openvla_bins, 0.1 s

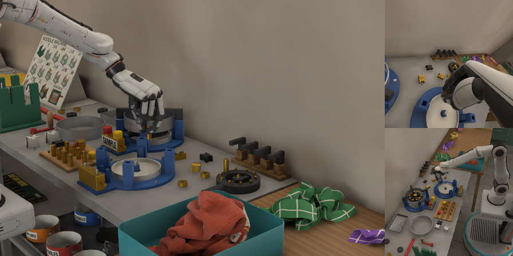R -141 -3 1849, 6 95 32, 95 4 -30, 3, tips 21 54 176, 34 81 178, 9 76 177, -14 61 79, -31 59 72. Base. Camera 1513, -1 -95 -31

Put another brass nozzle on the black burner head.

146 130 122 128 134 130 0 128 128 128 128 128 128 128 128 128 128 128 128 128 128 128 128 128 128
